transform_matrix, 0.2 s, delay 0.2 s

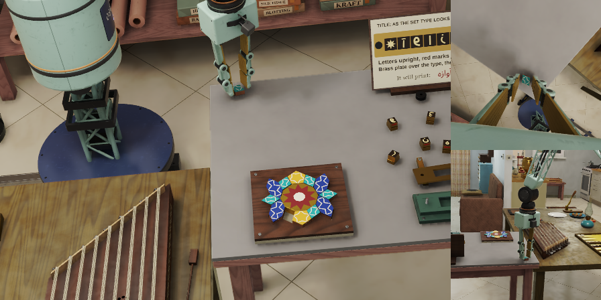R 523 -450 38, 0 0 -100, -87 -49 0, 37. Camera 600 -1916 1257, -6 71 -70, 99 -2 -11
matrix: 0.492 -0.871 -0.003 0.523 -0.871 -0.492 0.001 -0.450 -0.002 0.002 -1.000 0.038; gripper: 0.037

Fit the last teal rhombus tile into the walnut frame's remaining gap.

matrix: 0.492 -0.871 -0.001 0.523 -0.871 -0.492 0.000 -0.450 0.000 0.001 -1.000 0.038; gripper: 0.018
